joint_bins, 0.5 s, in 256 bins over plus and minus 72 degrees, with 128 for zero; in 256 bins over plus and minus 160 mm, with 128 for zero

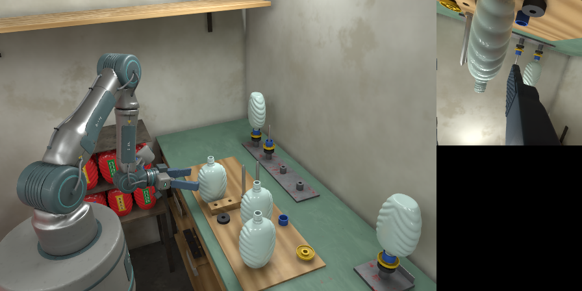R joints -47 54 144 36 -91 13, 452 244 152, 95 17 -24, -17 99 3, 90. Torso joints 249. Base. Camera 202 -811 867, 30 82 -49, 93 -36 -5

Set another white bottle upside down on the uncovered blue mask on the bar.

131 129 123 125 131 125 255 128 128 128 128
